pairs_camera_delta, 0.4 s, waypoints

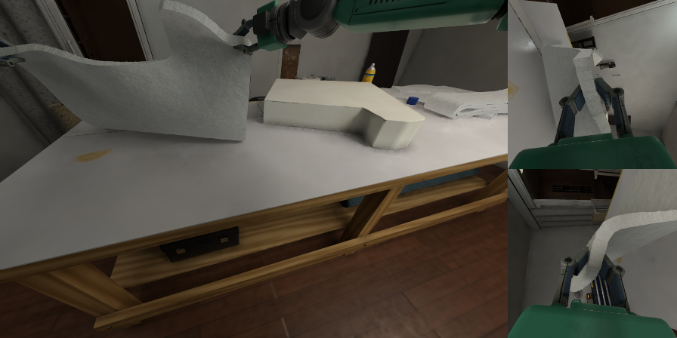R -41 -338 448, -76 -20 62, 4 93 35, 8. L -638 -307 450, -16 -34 93, -5 -93 -35, 10. Base. Camera 375, 0 -79 -61

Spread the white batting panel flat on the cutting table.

R: position x=+0 y=+92 z=-4 rotation rx=-3.0 ry=-1.8 rz=-1.3 grip=-8 | L: position x=+0 y=+104 z=-20 rotation rx=-4.3 ry=-1.4 rz=-2.7 grip=-10 | base forward=+0 left=+0 turn_left=+0.0
